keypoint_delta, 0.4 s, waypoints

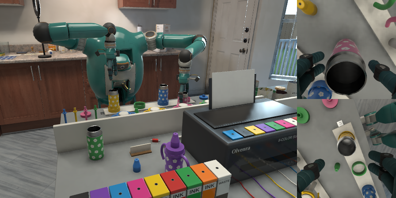R -198 270 1109, 1 100 1, 0 -1 100, 73, tips 0 -46 146, 12 45 147, -12 45 146. L 196 399 1102, 0 100 0, -35 0 -94, 74, tips 0 46 146, 12 -45 147, -12 -45 147. Base. Camera 491, 0 35 94, 100 0 0

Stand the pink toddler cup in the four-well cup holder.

R500500500500500496500500505t500500500i500501500m500500500 L500499500504501509497501491t500496500i500505500m500505500
